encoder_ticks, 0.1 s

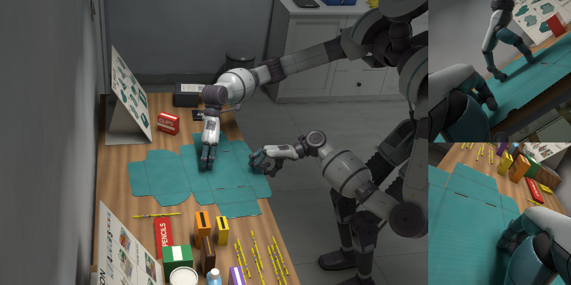R joints 76 32 -55 87 72 -64 -26, 778 -53 22, 1 1 -100, 41 91 1, 87, tips 21 3 153, 30 110 155, 6 110 154. L joints 46 36 -62 126 -27 -74 68, 602 33 -4, 50 1 -87, -86 8 -50, 24, tips 24 -27 133, 25 -88 135, 8 -55 92. Torso joints 451. Base. Camera 1208 1431 1147, -23 -79 -56, -97 24 7
2913,2414,1427,3040,2865,1324,1751,87,21,3,153,30,110,155,6,110,154,2576,2457,1341,3480,1743,1205,2818,24,24,-27,133,25,-88,135,8,-55,92,451,0,0,2048

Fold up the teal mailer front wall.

2901,2412,1424,3026,2866,1338,1733,72,21,10,154,30,108,155,6,110,155,2582,2453,1344,3472,1750,1208,2815,24,24,-27,133,25,-89,135,9,-54,93,450,0,0,2048
